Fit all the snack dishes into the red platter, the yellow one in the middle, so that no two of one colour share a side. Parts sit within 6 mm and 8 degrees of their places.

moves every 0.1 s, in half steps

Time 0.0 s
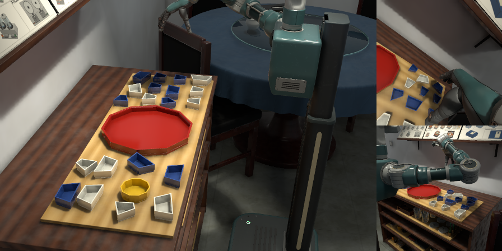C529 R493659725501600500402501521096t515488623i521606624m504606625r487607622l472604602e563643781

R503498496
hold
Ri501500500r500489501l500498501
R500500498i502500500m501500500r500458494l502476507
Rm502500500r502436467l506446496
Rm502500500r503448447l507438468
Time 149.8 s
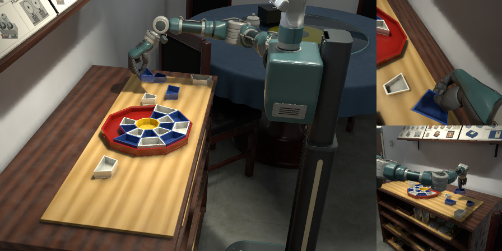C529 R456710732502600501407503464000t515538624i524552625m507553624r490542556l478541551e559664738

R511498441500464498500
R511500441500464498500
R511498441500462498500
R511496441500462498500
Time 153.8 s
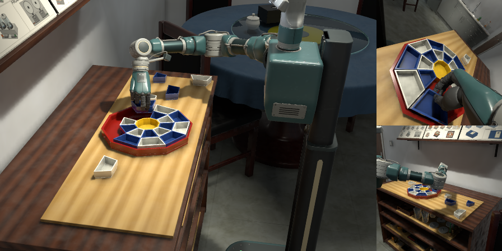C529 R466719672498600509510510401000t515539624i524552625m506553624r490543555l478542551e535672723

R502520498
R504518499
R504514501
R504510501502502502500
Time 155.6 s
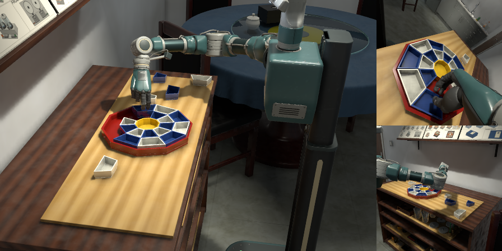C529 R467716675497600509509509401011t515533624i524559625m506559625r490542558l478541553e537671724

R505476572494494497500r500499504l501499503e514484515
R504496588493494497500l501498503e515488515
R505512593493494497500i499500500r500500502l501499503
R503522584493494497500r500500502
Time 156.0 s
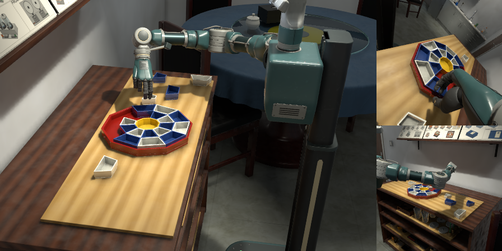C529 R467715692499600503514503401014t515532624i524561625m506561625r490541563l479539557e540669727

R503526572494496499500r500500502
R503524549498496500500r500500502l500500501
R502514531500498500500
R502506511
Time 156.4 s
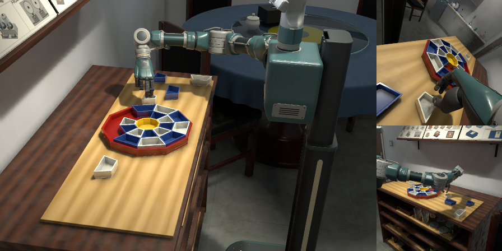C529 R468719704500600500516500401014t515532624i523561625m506561625r490541565l479539559e540671727

Rr500500501
R502498498500500500500
hold
hold
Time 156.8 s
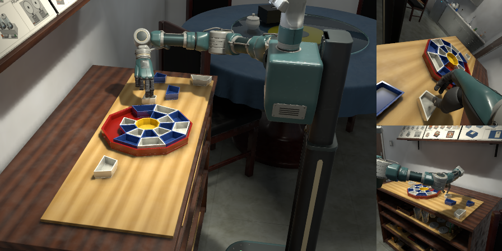C529 R468720705500600499516499401013t515532624i523561625m506561625r490540566l479539559e540671727

hold
R503504496
R503510496
R502516498502500500500
R502520498
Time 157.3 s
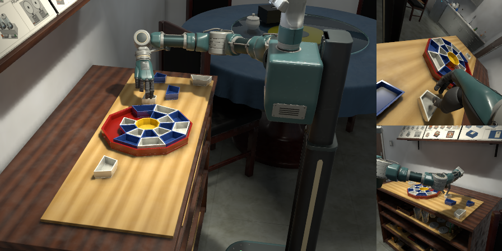C529 R468721705500600500516500401013t515532624i523561625m506561625r490540566l479539559e540672727

R502522498
R502518498t500502500i500498500m500498500
R502512498t500504500i500495500m500496500
R503506496
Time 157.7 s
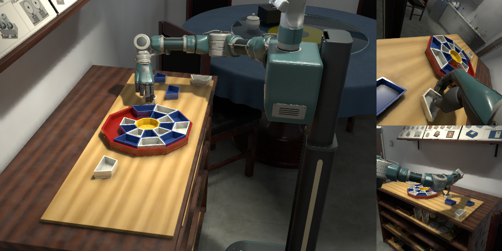C529 R468726705500600500516500401010t515534624i523559625m506559625r490540566l479539559e540673726

R503502496t500504500i500495500m500496500
Rt500503500i500495500m500496500
Rt500503500i500495500m500496500
Rt500503500m500496500
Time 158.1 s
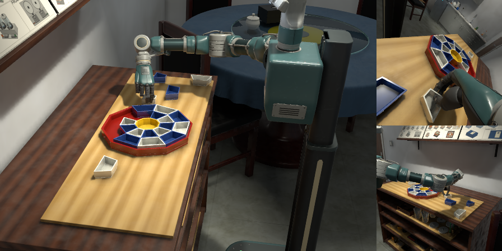C529 R468726705500600500516500401002t515537624i524554626m506555625r490540566l479539559e541673726

Rt500502499i500498499m500499499
Rt501510497i499495498m500497498r500500498l500501499
R500490498t502517493i498492496m499494496r500500497l501500497
R502474498t502519492i498491496m499492496
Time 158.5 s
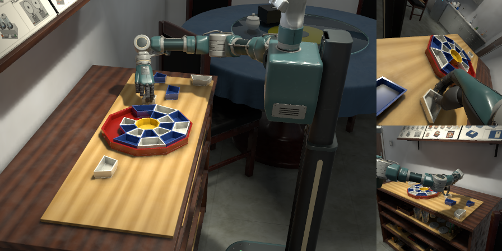C529 R468726705500600500516500401000t515538624i524553626m506554625r490541565l479539559e540673726

R503452496t502519493i497490496m499491496r500500497l501501497e499480504
R501438492500504500500t502518493r500500497l501501497e499474506
R499436482500512500500e502474509
R499446473500522498500r500500497l500500498
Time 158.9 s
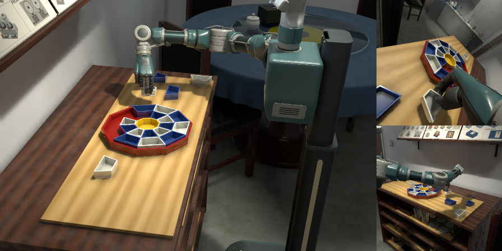C529 R468715704500600500512500401000t515539624i523553625m506553625r490540561l479540554e541668728

R499466463500530498500
R496484458500536500500m500492496r500501497l500500498
R496494455502538502500
R496498455502540500500
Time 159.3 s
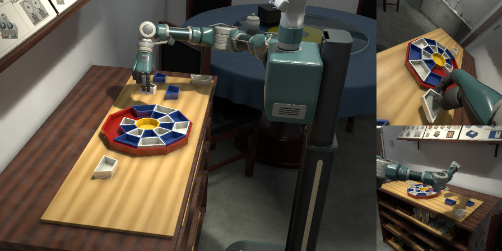C529 R466710695501600501487501401000t515539624i523553625m507553625r490541558l479540552e546668731

R496498455500540500500r500501498l500501499
R496498455500538500500
R496498455500538500500
R496500455500538502500r499501499l500501499
